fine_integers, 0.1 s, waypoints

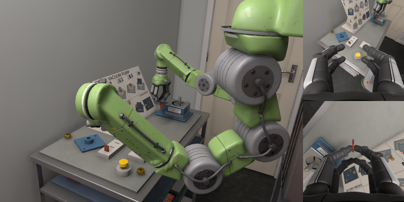R 538 -369 163, 0 1 -100, 59 81 0, 0, tips 19 -8 146, 18 8 147, -18 6 145, -18 -5 145. L 457 201 301, 43 -71 -55, -84 -54 5, 43, tips 18 30 146, 18 -30 147, -18 -30 147, -18 30 147. Base. Camera 25 784 644, 41 -84 -36, -89 -46 5
53843,-36884,16271,-9786,-29796,-85,0,1857,-818,14638,1842,781,14659,-1842,597,14540,-1842,-539,14548,45715,20128,30077,21290,-11252,11027,4334,1842,2978,14641,1842,-2956,14656,-1842,-2956,14656,-1842,2960,14656,0,0,0

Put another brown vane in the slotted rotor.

52437,-42870,16901,-11309,-29225,57,0,1852,163,14197,1842,-631,13992,-1842,-487,13955,-1842,544,14063,45723,20123,30109,21289,-11259,11037,4359,1842,3000,14646,1842,-2988,14662,-1842,-2988,14662,-1842,2990,14662,-1,-15,0
